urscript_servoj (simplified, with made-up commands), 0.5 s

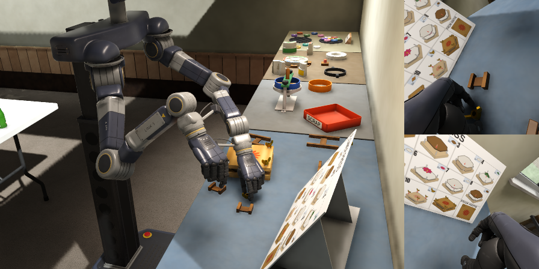R joints 57 47 -45 101 20 -98 28, 507 -400 1047, 0 0 -100, 86 -51 -1, 17, tips 14 25 124, 15 70 126, 7 44 74, -10 40 66, -22 39 60. L joints -12 62 -77 45 57 -42 6, 550 -181 865, 0 0 -100, -61 79 0, 17, tips 15 -25 124, 15 -70 126, 6 -43 74, -10 -40 66, -21 -39 60. Torso joints 649. Base. Camera 800 -1313 1658, -30 85 -44, 95 31 -5
right: servoj([0.9987, 0.8151, -0.7792, 1.7666, 0.3550, -1.7170, 0.4886])
right: rq_move(210)
right: set_thumb([0.014, 0.025, 0.124])
right: set_index([0.015, 0.070, 0.126])
right: set_middle([0.007, 0.044, 0.074])
right: set_ring([-0.010, 0.040, 0.066])
right: set_little([-0.022, 0.039, 0.060])
left: servoj([-0.2053, 1.0775, -1.3444, 0.7883, 0.9938, -0.7330, 0.1116])
left: rq_move(211)
left: set_thumb([0.015, -0.025, 0.124])
left: set_index([0.015, -0.070, 0.126])
left: set_middle([0.006, -0.043, 0.074])
left: set_ring([-0.010, -0.040, 0.066])
left: set_little([-0.021, -0.039, 0.060])
set_torso([0.649])
set_base([0.000, 0.000, 0.0000])

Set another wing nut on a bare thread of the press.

right: set_thumb([0.015, 0.025, 0.124])
right: set_index([0.015, 0.070, 0.125])
right: set_little([-0.021, 0.039, 0.060])
left: servoj([-0.2024, 1.0755, -1.3455, 0.7923, 0.9888, -0.7304, 0.1148])
left: rq_move(227)
left: set_thumb([0.015, -0.029, 0.125])
left: set_index([0.015, -0.064, 0.126])
set_base([0.000, 0.000, -0.0002])
